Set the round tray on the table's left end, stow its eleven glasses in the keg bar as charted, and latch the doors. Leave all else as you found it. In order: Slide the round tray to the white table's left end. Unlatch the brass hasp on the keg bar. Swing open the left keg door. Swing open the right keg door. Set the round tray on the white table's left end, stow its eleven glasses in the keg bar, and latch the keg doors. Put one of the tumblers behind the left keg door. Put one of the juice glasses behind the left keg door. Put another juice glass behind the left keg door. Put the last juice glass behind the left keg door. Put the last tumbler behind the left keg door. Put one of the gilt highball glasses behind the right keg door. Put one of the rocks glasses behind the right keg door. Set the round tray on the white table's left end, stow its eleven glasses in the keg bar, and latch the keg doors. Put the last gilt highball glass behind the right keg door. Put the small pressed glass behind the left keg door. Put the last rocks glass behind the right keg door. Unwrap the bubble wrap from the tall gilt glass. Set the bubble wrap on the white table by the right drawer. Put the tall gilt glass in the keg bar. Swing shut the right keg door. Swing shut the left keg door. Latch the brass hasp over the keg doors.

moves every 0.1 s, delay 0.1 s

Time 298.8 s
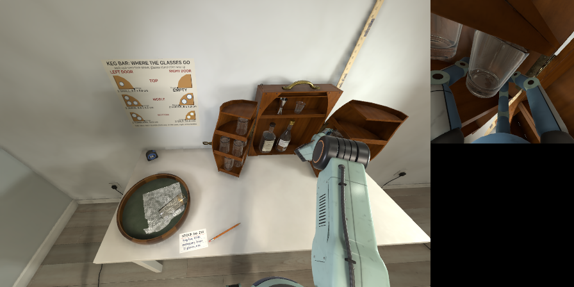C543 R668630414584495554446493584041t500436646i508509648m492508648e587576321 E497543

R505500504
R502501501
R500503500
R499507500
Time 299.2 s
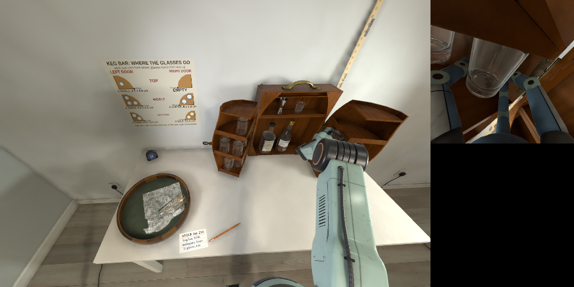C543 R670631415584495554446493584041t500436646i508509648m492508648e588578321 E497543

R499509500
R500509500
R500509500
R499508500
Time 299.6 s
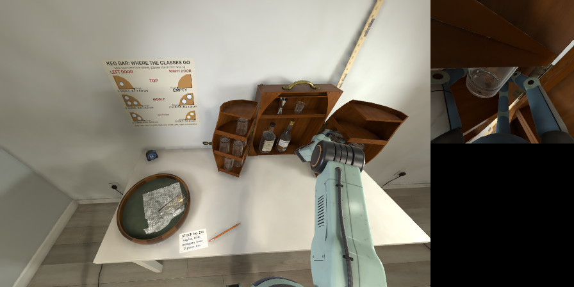C543 R670635415584495554446493584041t500436646i508509648m492508648e588582322 E497543

R499505499
Rt500508501m506486494
Rt500513501
Rt500518501
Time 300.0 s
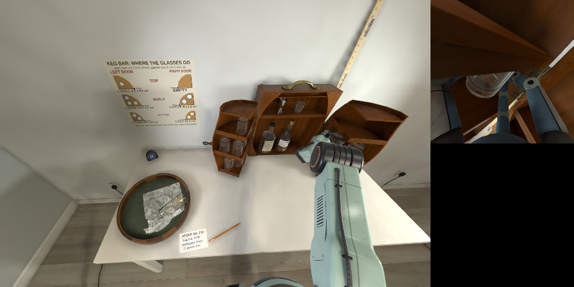C542 R670635415584494554445493583041t500434646i506507647m491507648e588582322 E497543

Rt500501502i505503500m494504500
Rt500498502m495504500
Rt500495501i506503500m494504500
Rt500489498i507501500m492502501
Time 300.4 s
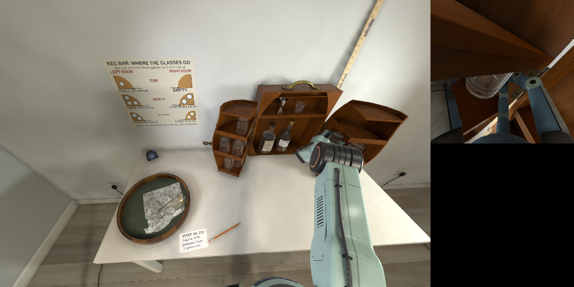C543 R669636415584495554445493583050t500431647i510511647m487511648e588582322 E497543

Rt500487497i507501500m495501501
Rt500492498i508501500m500499500
Rt500499499i504501501m503498500
Rt500502500i498500501
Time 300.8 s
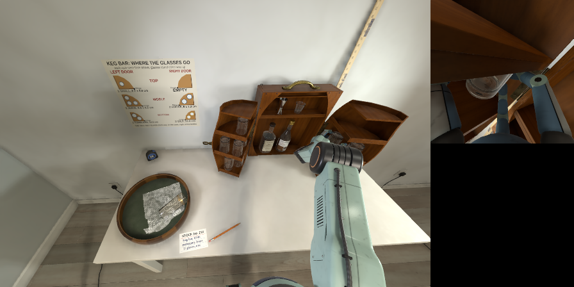C542 R669636415584495554446493584064t500421645i518512647m484511649e588582322 E497543

Ri496499500m503499500
Ri496499500m504498500
Ri497499500m505498499
Ri498500500m505497499
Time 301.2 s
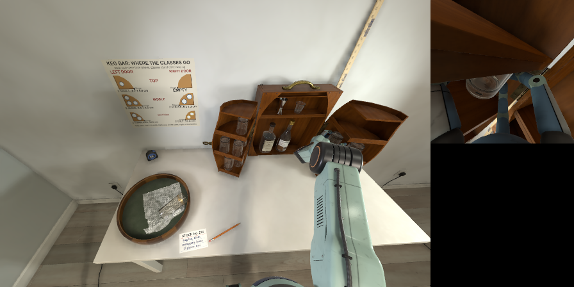C543 R669636415584495554445493584059t500422645i514511648m487510649e588582322 E497543

Rm504497498
Rm502497498
R500501500m500497498
R497501499m497498499
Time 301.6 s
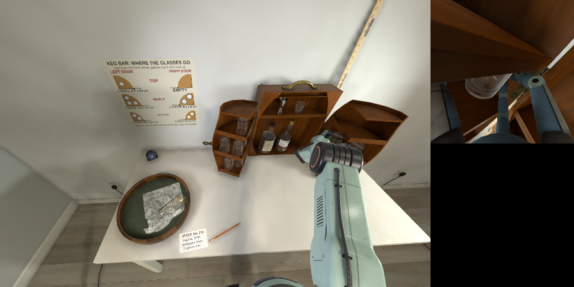C543 R669636415584495554446493584057t500422645i513511648m489509648e588582322 E497543

R490500497m495499500
R481499492m495501501
R473500486m496503501
R467500480t500502501i501499500m499502501
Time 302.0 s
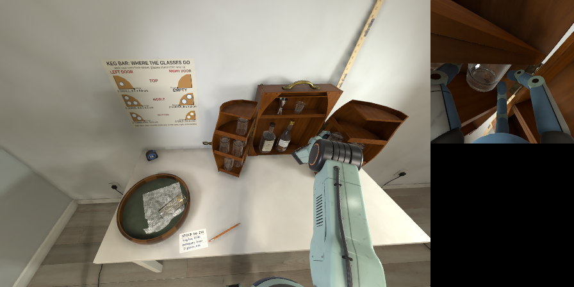C542 R662636412584495554445493583060t500422645i513511648m484509648e584577322 E497543

R464500476t500503501i502499499m500501499
R464500470t500503501i503499499
R469500464t500502501
R474500461499500500500
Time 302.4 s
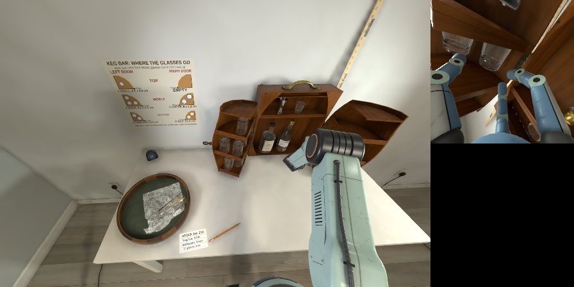C543 R647636399584495555445493583058t500425646i515510647m484510647e578566321 E497543

R477500459497499500500
R472501465492495500500i501499500
R463503476487490500500
R456504485482487500500
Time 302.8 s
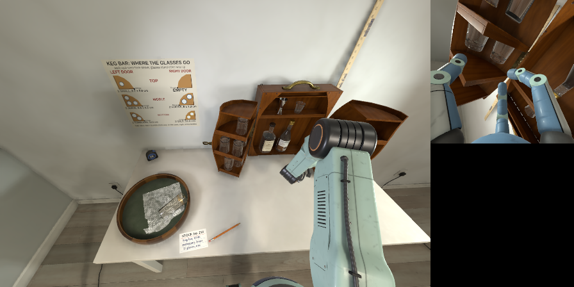C542 R634637384579502562438502579058t500426647i516509647m484510647e573555317 E497543

R450506489479484499500
R448507490478482499500
R448508489479482499500
R447508488479481499500
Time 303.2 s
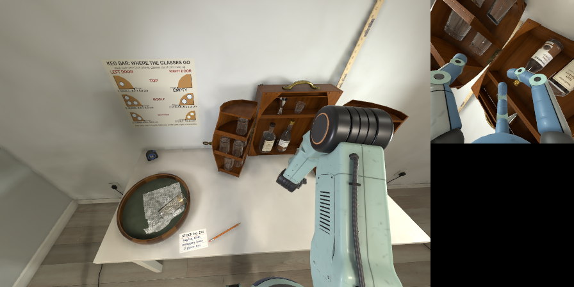C542 R612641380562522575422524557058t500426647i517509647m484510647e566543310 E497543

R447508488480480498500
R447507488480479498500
R447507488480479498500
R448507488481478498500
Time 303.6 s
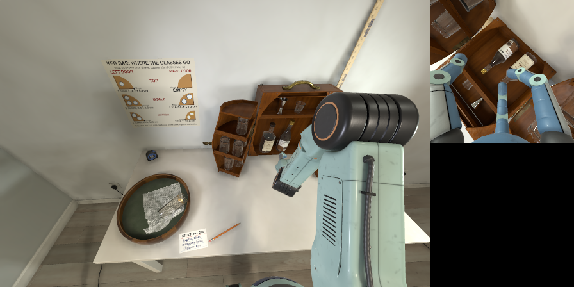C542 R589644374540543581411539523058t500426647i517509647m484510647e559533302 E497543

R447508488482477498500
R448507489482477497500
R448507489482477497500
R447506488483477497500
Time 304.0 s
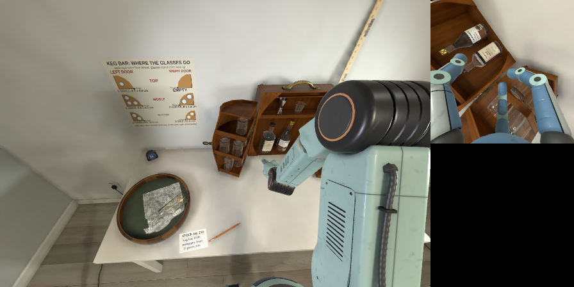C542 R565648369516563576412544482058t500426647i517509647m484510647e553526294 E497543

R447506488484477496500
R446506487484476495500
R447506487484476495500
R448506486484476495500
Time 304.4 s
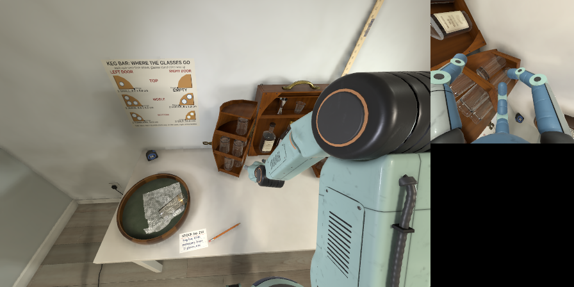C542 R542651363498579562427541445058t500426647i517509647m484510647e547523289 E497543

R447505485484476495500
R447505484485476494500
R446505484486477494500
R444505483486477493500
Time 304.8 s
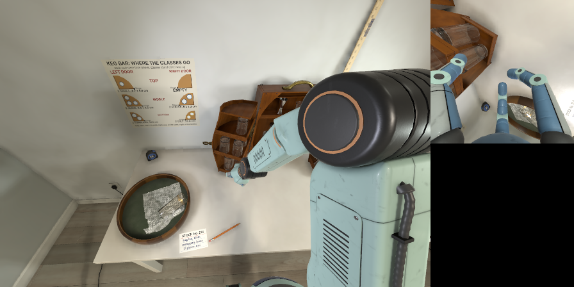C542 R521654355488591540455531416058t500426647i517509647m484510647e541523288 E497543

R444505482487477492500
R445506481488477492500
R445506482488477492500
R446505483488477492500
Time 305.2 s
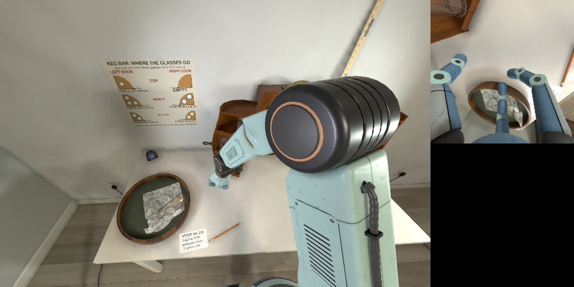C542 R497657347490598519489518402059t500426647i517509647m484510647e529526289 E497543

R447505483489478491500
R446505482491478491500
R446505482492478491500
R448505481493478491500
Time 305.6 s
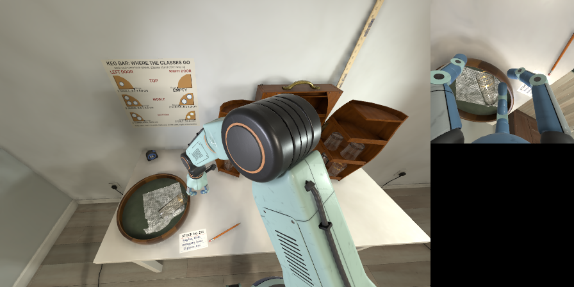C542 R475659339501600503523503403059t500426647i517509647m484510647e514534291 E497543

R448505480493478490500
R449505478494479490500
R450505476495479490500
R462503480496484493500
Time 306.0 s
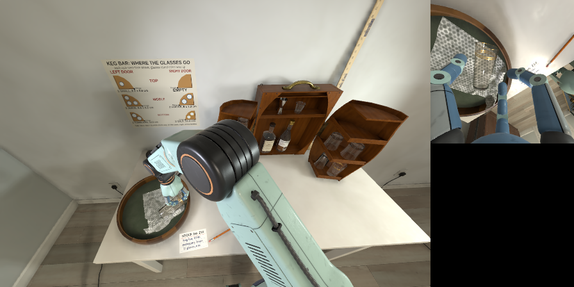C543 R453661329517598497553488416059t500426647i517509647m484510647e497546289 E497543

R482501490498493497500
hold
hold
hold
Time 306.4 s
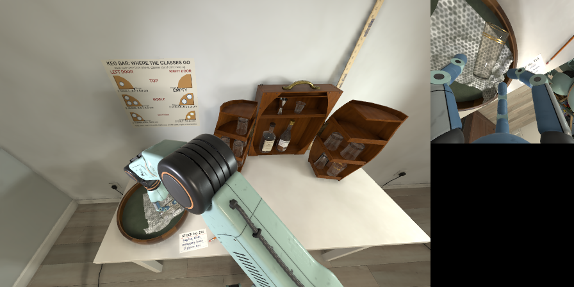C543 R448661327520598496558485420059t500426647i517509647m484510647e493549288 E497543

R502514500501497507500
R505527500502495513500
R506531501503495513500
R505530501503497510500
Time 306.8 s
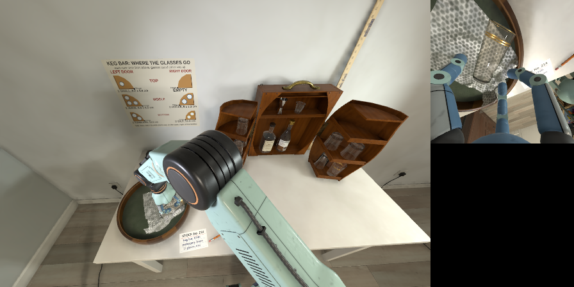C543 R449670327507600500564495423059t500426647i517509647m484510647e495548290 E497543

R503530500501498506500
R501527500500499503500
R500522500
R500517500
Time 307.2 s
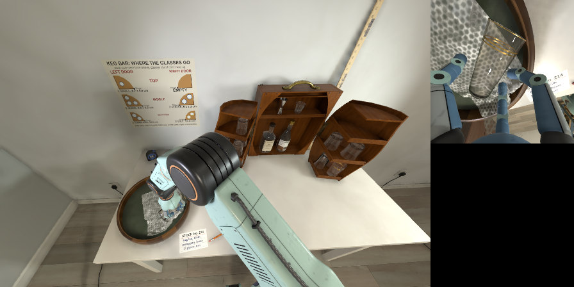C543 R450682327501600500565500424058t500426647i517509647m485510647e494553293 E497543

R500510500m499499500
hold
hold
Rm498500500
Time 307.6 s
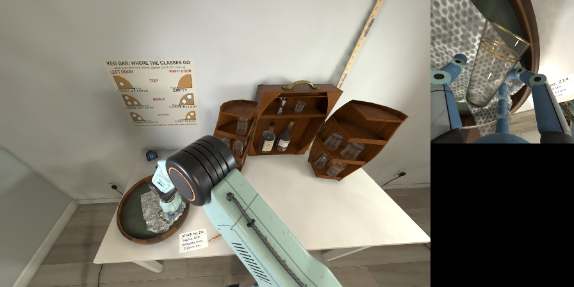C542 R450684327501600501565500424058t500426647i517509647m484509647e493554294 E497543

Rm499500500
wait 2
R502500498
R503500496
R503500497
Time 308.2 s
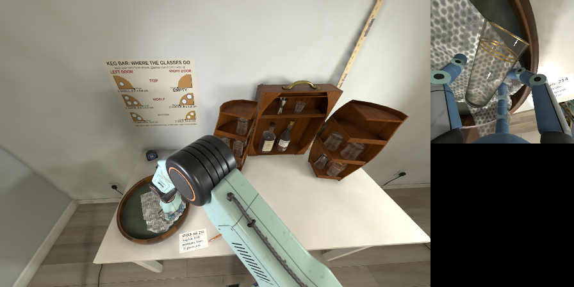C543 R451684326501600501565500424058t500426647i517509647m484509647e494554293 E497543

hold
hold
hold
hold
R500500499
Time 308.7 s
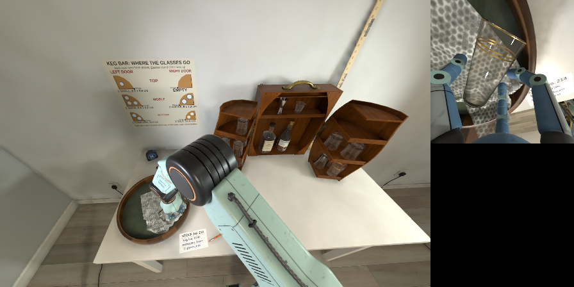C542 R451684326501600501565500424058t500426647i517509647m484509647e494553293 E497543

hold
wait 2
Rt500508500i495498500m505498500
Rt500517502i494497500m506497500
Rt500517501i494497500
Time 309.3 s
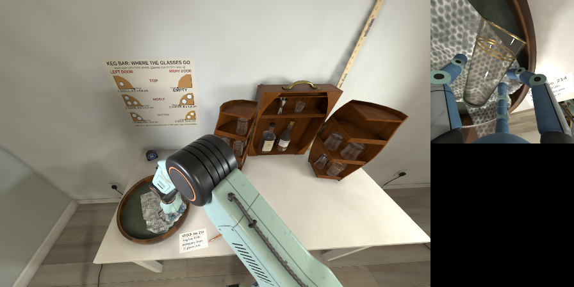C543 R451684326501600501565500424053t500431647i515508647m485508647e494553293 E497543

Rt500516500i493497500m506496500
R500500499t500518499m506496499
Rt500522499i493496499m505495500
Rt500523498i492494497m505492498
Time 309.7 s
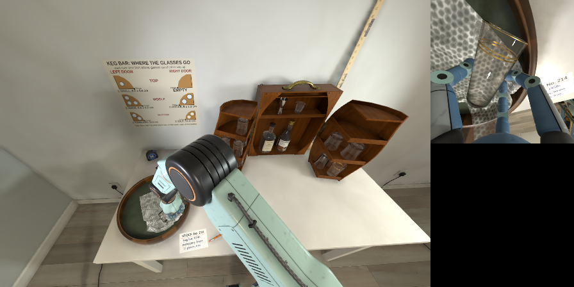C543 R451684326501600501565500424040t500443647i511508649m490509649e494553293 E497543

Rt500523498i491491495m505488497
Rt500524497i490489493m506485494
hold
Rm506485495
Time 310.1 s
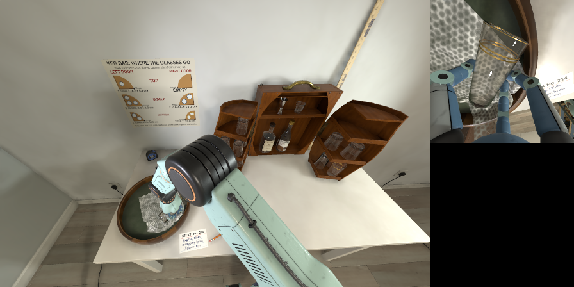C543 R451684326501600501566500424039t500444647i510508649m490509649e494553293 E497543

hold
hold
hold
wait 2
R500493501500502500500
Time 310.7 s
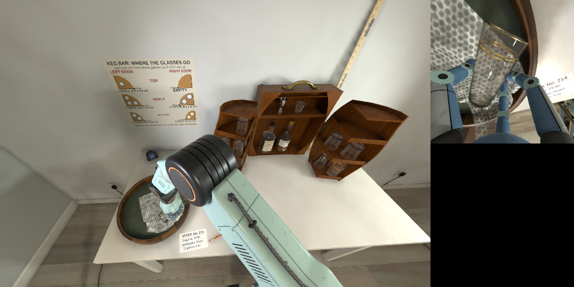C543 R451684326501600501566500424039t500444647i510508649m490509650e494553293 E497543

R497486503500503500500
R492482505501505500500
R487483507500507500500
R483485509500508500500
